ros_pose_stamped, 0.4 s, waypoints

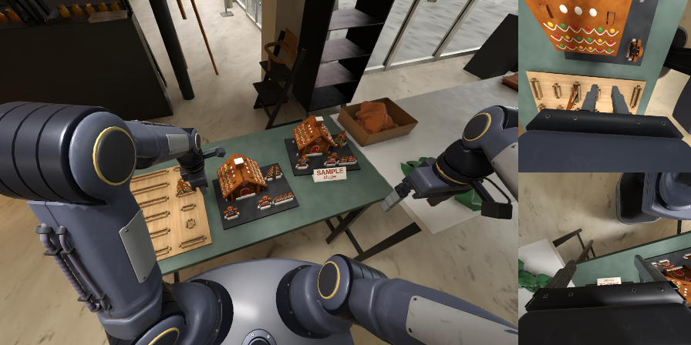R 215 -394 1119, 0 0 -100, 0 100 0, 110. L 426 142 957, 0 0 -100, -98 -21 0, 26. Base. Camera 44 -10 1537, 59 -7 -81, -12 -99 0
right_pose: {position: {x: 0.2146, y: -0.3941, z: 1.1188}, orientation: {x: 0.000, y: -1.000, z: -0.001, w: 0.001}}
right_gripper: {position: 0.1100}
left_pose: {position: {x: 0.4260, y: 0.1416, z: 0.9575}, orientation: {x: -0.778, y: 0.629, z: -0.001, w: 0.001}}
left_gripper: {position: 0.0256}
base: {forward: 0.0000, left: 0.0000, turn_left: 0.000}

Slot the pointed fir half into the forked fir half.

right_pose: {position: {x: 0.2149, y: -0.3937, z: 1.1188}, orientation: {x: 0.000, y: -1.000, z: -0.001, w: 0.001}}
left_pose: {position: {x: 0.4962, y: 0.2477, z: 0.9607}, orientation: {x: -0.777, y: 0.629, z: 0.000, w: 0.001}}
base: {forward: 0.0001, left: -0.0003, turn_left: 0.000}
